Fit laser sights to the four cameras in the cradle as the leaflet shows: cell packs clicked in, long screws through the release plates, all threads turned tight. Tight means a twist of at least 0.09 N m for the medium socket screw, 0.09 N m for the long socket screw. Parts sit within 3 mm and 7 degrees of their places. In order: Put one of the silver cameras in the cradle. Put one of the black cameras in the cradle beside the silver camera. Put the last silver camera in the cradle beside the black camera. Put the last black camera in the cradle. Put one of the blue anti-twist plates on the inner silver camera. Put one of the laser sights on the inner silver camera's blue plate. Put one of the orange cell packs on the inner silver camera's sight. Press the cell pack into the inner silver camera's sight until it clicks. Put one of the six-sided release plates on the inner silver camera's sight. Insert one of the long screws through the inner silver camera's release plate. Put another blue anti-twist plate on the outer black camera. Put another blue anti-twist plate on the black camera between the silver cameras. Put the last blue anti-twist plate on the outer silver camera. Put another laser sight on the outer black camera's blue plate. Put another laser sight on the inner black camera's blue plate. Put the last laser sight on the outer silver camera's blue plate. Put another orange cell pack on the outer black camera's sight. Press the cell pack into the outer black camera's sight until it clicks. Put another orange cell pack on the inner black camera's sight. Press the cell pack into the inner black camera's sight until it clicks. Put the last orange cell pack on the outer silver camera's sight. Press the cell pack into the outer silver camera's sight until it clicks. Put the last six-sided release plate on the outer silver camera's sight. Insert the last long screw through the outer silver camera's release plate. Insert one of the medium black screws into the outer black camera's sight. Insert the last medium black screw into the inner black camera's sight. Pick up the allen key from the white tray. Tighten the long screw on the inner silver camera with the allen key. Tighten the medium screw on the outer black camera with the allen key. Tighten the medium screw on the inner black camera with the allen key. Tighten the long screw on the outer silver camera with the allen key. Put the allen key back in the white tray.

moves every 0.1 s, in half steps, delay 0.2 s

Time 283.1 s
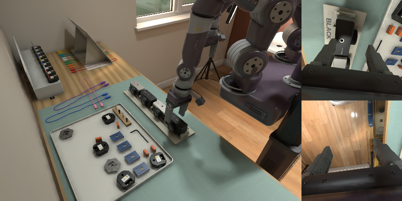C538 R570614480500600500418500442094e618507466 L525640399489599499418490443069e549516399

L438514449
L453508461500498498500
L462506467
Re498502500 L464508467502500500500e468514469
L453512459502500498500e468522467
